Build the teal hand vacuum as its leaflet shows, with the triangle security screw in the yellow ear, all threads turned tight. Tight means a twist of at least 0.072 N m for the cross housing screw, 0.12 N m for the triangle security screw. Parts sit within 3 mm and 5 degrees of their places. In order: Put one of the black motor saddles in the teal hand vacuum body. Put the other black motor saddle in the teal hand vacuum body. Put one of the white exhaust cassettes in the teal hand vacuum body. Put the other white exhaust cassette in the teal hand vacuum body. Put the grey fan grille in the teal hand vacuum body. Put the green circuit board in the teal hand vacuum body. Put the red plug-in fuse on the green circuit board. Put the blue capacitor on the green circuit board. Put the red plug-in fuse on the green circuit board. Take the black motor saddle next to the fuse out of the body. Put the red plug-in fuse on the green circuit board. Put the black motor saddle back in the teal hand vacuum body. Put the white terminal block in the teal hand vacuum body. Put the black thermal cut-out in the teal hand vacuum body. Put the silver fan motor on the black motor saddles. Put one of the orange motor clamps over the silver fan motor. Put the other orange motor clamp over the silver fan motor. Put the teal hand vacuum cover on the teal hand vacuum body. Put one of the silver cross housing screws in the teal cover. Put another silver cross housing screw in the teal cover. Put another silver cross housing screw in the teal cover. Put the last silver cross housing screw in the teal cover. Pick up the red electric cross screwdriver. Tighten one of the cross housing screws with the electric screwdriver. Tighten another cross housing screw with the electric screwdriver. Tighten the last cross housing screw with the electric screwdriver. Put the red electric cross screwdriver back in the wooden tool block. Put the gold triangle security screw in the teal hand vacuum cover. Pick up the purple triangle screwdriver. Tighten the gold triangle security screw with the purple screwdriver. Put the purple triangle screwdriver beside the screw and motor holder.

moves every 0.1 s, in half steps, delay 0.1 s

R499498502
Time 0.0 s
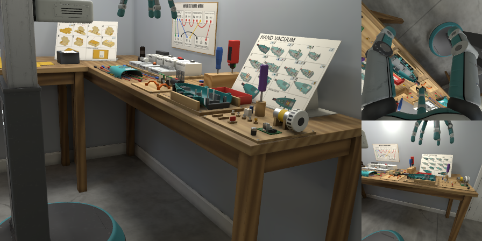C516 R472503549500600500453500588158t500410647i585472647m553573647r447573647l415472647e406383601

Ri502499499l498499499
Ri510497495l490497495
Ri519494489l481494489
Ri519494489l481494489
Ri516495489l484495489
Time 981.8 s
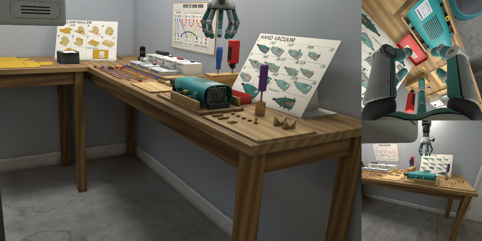C516 R538519620500600500449500586074t500455647i543486647m526536647r473536647l458486647e455423575

B540548501
B542551500
B543552500
B543552500
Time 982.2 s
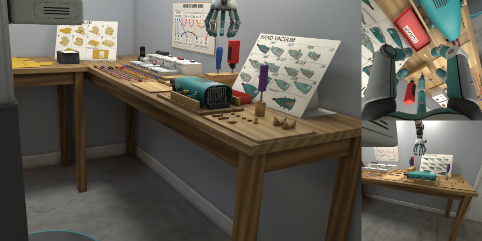C516 R543519648500600500449500586074t500455647i543486647m526536647r473536647l458486647e460423603

B542550501
B540548501
B537544500
B533540500
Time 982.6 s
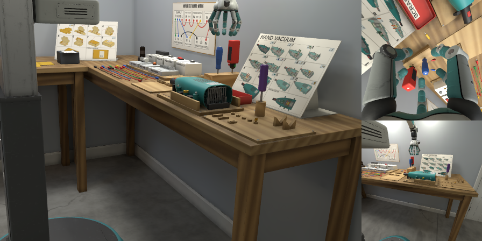C516 R548519676500600500449500586074t500455647i543486647m526536647r473536647l458486647e465422630

B528534500
B523528500
B517521500
B511513500
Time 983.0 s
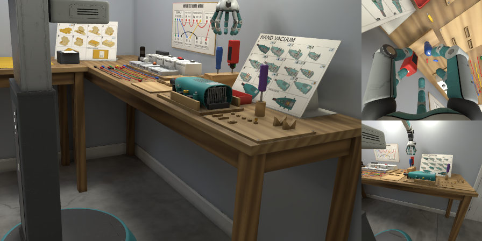C516 R552519694500600500449500586074t500455647i543486647m526536647r473536647l458486647e468422646

hold
hold
hold
hold
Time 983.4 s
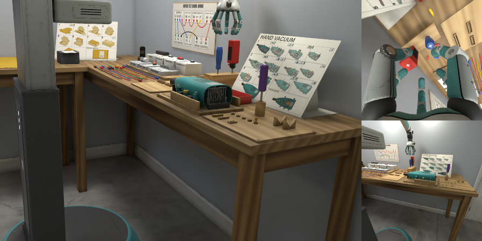C516 R553519696500600500449500586074t500455647i543486647m526536647r473536647l458486647e469422648

hold
hold
hold
hold
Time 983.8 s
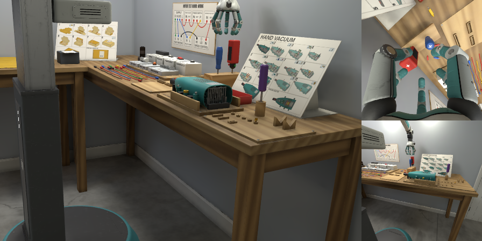C516 R553519696500600500449500586074t500455647i543486647m526536647r473536647l458486647e469422648

R509490501
R523484505
R538492511
R545504514
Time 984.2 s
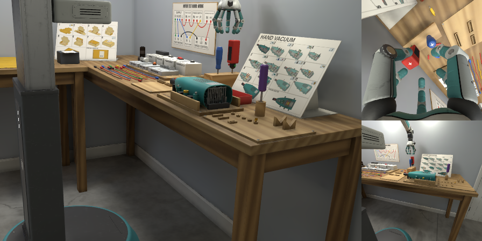C516 R556517698500600500449500586074t500455647i543486647m526536647r473536647l458486647e472428649

R542512512
R534516509
R520518505
R511516502
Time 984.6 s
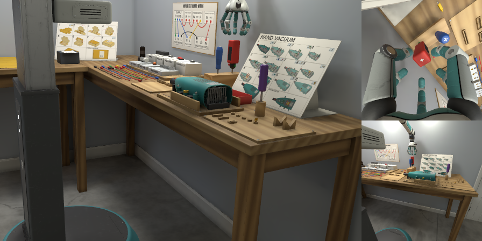C516 R565521701499600500449500586074t500455647i543486647m526536647r473536647l458486647e477443652

R504508498
hold
hold
hold
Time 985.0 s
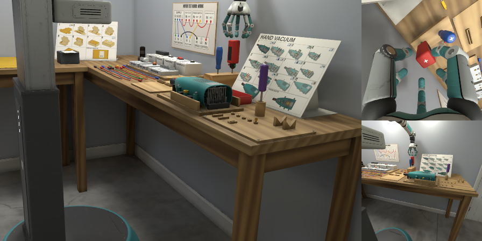C516 R566523701500600500449500586074t500455647i543486647m526536647r473536647l458486647e477445652

hold
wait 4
R488508493500488500500
R480522490500478500500
R482544491500482500500
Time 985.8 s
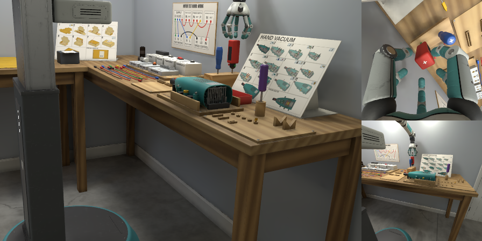C516 R564525700500600500442500582074t500455647i543486647m526536647r473536647l458486647e476442651

R490564494500490500500
R496576495
R499576497
R499564497
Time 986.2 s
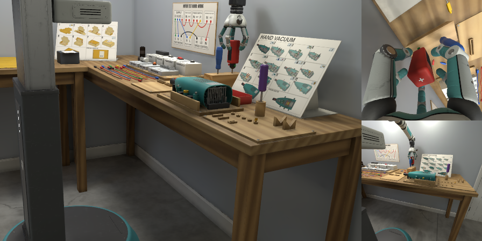C516 R563541700499600500439500579074t500455647i543486647m526536647r473536647l458486647e478448652

R498552496
R498536496
R498526496
R498512499
